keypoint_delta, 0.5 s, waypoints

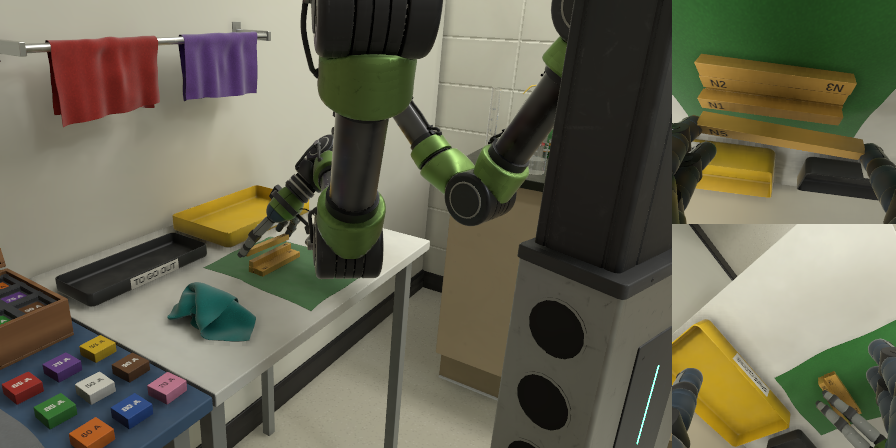R 26 347 1296, -15 98 10, 42 15 -90, 126, tips 0 -75 146, 12 74 147, -12 74 147. L -142 487 1129, -43 83 35, -57 5 -82, 118, tips 0 69 146, 12 -70 147, -12 -63 149. Base. Camera 549, 1 37 93, 100 -2 0

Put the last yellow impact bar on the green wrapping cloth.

Rt500500500i500500500m500500500 L523511505510500501481502484t500494502i500510503m500500500
